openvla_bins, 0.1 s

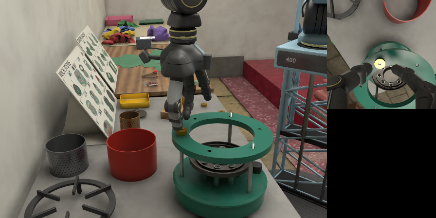R 44 16 761, 1 92 39, 37 -36 85, 39, tips 0 -31 176, 30 124 158, 0 31 178, -30 123 159. Base. Camera 540, -3 -92 -39

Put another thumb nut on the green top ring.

130 121 134 128 115 123 64 128 128 128 128 128 128 128 128 128 128 128 128 128 128 128
